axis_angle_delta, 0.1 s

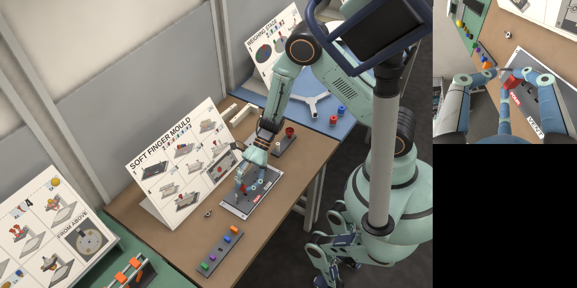R 336 285 84, -1 79 -61, 1 -61 -79, 34, tips 0 -25 147, 22 12 147, -22 12 147. Base. Camera -185 866 1146, 50 -47 -73, -77 -63 -12

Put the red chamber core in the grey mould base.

position: 0.0 0.0 -1.0; rotation: -0.70 -0.51 -0.50 0.3; gripper: 1.9; thumb: 0.0 0.1 0.0; index: -0.5 0.0 -0.1; middle: 0.4 -0.1 -0.1
base: 0.0 0.0 0.0
